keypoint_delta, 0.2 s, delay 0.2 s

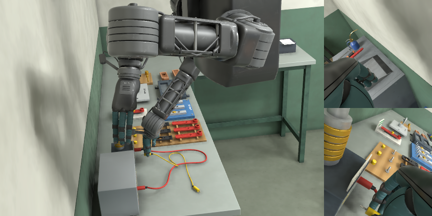R -134 1001 1686, -8 100 -1, -9 0 100, 6, tips 15 37 124, 24 58 126, 6 58 125, -10 36 63. L -154 569 1102, -10 99 11, 8 -11 99, 96, tips 15 12 123, 21 -106 124, 4 -106 125, -13 -107 122. Base. Camera 1050, -3 42 90, 100 7 0

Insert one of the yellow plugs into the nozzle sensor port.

R472500497508501508510501495t501518493i498492497m500492496r500501499 L500500500
